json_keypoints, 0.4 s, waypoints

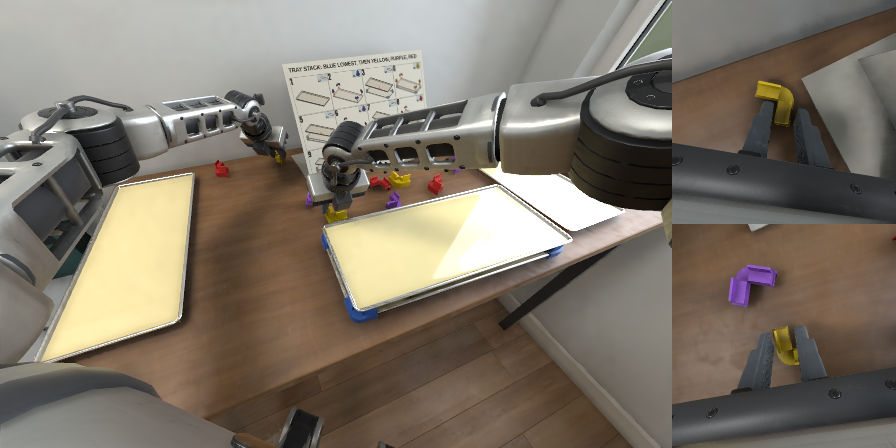R 510 156 917, 34 25 -91, 59 -81 0, 24. L 691 385 919, 57 4 -82, 7 -100 0, 24. Base. Camera 117 24 1281, 67 21 -71, 29 -96 0
{"right": {"points": [469.3, 126.6, 1025.5, 497.3, 174.1, 916.6, 523.2, 138.3, 916.6]}, "left": {"points": [622.2, 380.8, 1016.9, 692.2, 363.6, 918.5, 689.3, 407.2, 918.5]}, "base": [0.0, 0.0, 0.000]}

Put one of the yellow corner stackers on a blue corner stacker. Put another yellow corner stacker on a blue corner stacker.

{"right": {"points": [469.2, 126.6, 1021.4, 497.3, 174.1, 912.6, 523.2, 138.4, 912.6]}, "left": {"points": [622.1, 380.8, 1012.8, 692.2, 363.6, 914.5, 689.3, 407.2, 914.5]}}
